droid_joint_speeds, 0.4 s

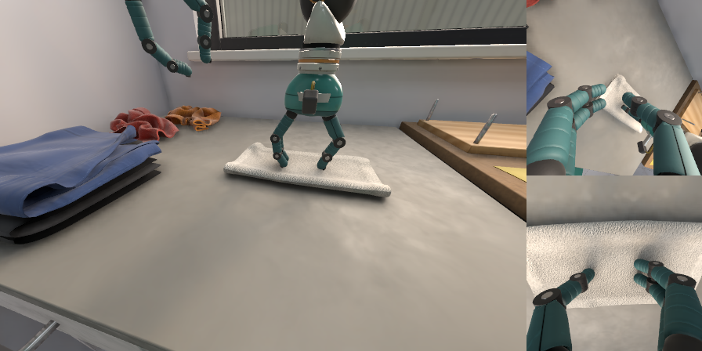R joints 120 30 -105 81 108 -62 -20, 508 24 824, 0 2 -100, -1 100 2, 55, tips 0 -37 146, 12 35 146, -12 36 147. L joints 94 88 -59 126 -94 70 15, 496 220 991, 42 -19 -89, 56 -72 42, 22, tips 0 20 145, 12 -19 147, -12 -19 146. Torso joints 423. Base. Head 14 32. Camera 189 22 978, 83 21 -52, 25 -97 0

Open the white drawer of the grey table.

[-0.02, -0.02, 0.00, -0.02, -0.01, 0.01, 0.00, 0.55, 0.000, 0.000, 0.000, 0.000, 0.003, 0.002, 0.000, 0.000, 0.000, 0.00, 0.00, 0.00, 0.00, 0.00, 0.00, 0.00, 0.82, 0.000, 0.000, 0.000, 0.000, 0.000, 0.000, 0.000, 0.000, 0.000, -0.001, 0.000, 0.000, 0.000, 0.00, 0.00]
